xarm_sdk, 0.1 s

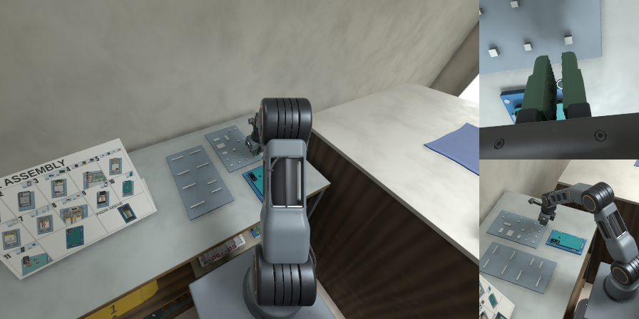R 532 -242 64, 21 0 -98, -1 -100 0, 10. Base. Head -29 47. Camera 10 128 691, 60 -33 -73, -48 -87 0
arm.set_servo_cartesian([531.7, -242.2, 64.4, -180.0, -12.3, -0.5])
arm.set_gripper_position(88)
base.move(0.0, 0.0, 0.0)
head.move(-29.0, 47.0)

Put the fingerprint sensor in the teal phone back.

arm.set_servo_cartesian([485.2, -222.7, 70.5, -179.9, -12.1, -0.5])
arm.set_gripper_position(68)
base.move(-0.1, 0.0, 0.0)
